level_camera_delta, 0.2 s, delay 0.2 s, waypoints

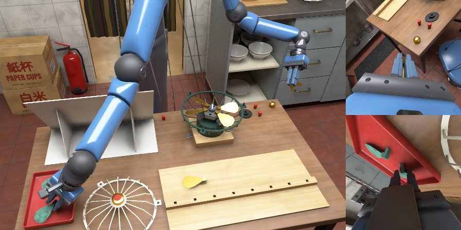R -385 866 554, -56 83 -3, 72 47 -51, 22. L 519 823 1131, -28 57 -77, -65 48 59, 11. Base. Camera 901, -1 67 75, 100 1 0

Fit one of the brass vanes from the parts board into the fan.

R503482499500500499500 L500501501501499501490 B500500500
